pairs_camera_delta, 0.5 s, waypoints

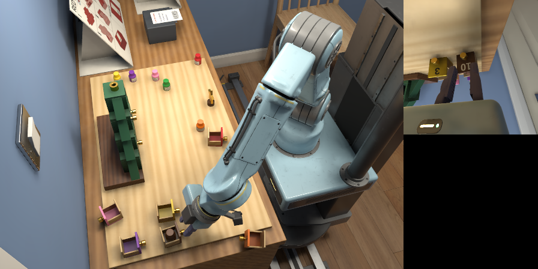R -34 231 853, -45 64 62, 29 76 -58, 26. Camera 1678, 0 -61 -79

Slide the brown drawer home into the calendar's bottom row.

position x=-4 y=+17 z=+23 rotation rx=+0.0 ry=-0.1 rz=+0.7 grip=-10
